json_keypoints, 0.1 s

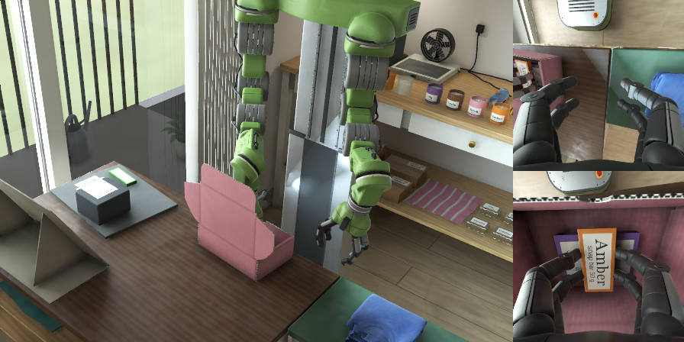R 458 89 916, 0 0 -100, 8 100 0, 42, tips 18 -29 146, 18 29 146, -18 29 146, -18 -29 146. L 419 362 1012, 0 -26 -97, -1 97 -26, 60, tips 18 38 146, 18 -38 147, -18 -37 147, -18 37 146. Base. Camera 1545 926 1968, -69 -51 -51, -62 78 5
{"right": {"points": [458.0, 89.0, 1036.2, 455.6, 58.0, 916.3, 460.5, 120.0, 916.2], "thumb": [18.4, -29.5, 146.2], "index": [18.4, 28.8, 145.9], "middle": [-18.4, 28.8, 145.8], "ring": [-18.4, -29.3, 146.0]}, "left": {"points": [419.4, 393.0, 1128.3, 419.0, 400.8, 1002.0, 419.5, 323.6, 1022.6], "thumb": [18.1, 38.1, 146.3], "index": [18.4, -37.8, 146.7], "middle": [-18.4, -37.4, 146.8], "ring": [-18.4, 37.4, 146.5]}, "base": [0.0, 0.0, 0.000]}

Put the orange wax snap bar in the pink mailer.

{"right": {"points": [458.0, 88.4, 1035.5, 456.1, 62.3, 915.5, 460.2, 114.4, 915.5], "thumb": [18.4, -28.0, 145.7], "index": [18.4, 26.3, 145.4], "middle": [-18.4, 26.4, 145.3], "ring": [-18.4, -26.8, 145.5]}, "left": {"points": [419.3, 392.7, 1128.5, 418.9, 400.7, 1002.2, 419.4, 323.1, 1022.8], "thumb": [18.1, 38.2, 146.3], "index": [18.4, -38.1, 146.7], "middle": [-18.4, -37.7, 146.9], "ring": [-18.4, 38.1, 146.5]}, "base": [-0.1, 0.1, 0.000]}
